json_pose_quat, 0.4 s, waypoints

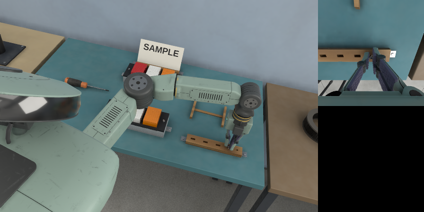R 712 -367 40, 0 0 -100, 20 -98 0, 8. Base. Camera -64 -344 894, 67 25 -70, 43 -90 10
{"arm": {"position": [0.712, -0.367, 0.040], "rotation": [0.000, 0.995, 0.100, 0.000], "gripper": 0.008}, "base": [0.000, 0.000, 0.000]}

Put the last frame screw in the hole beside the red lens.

{"arm": {"position": [0.712, -0.366, 0.058], "gripper": 0.005}}
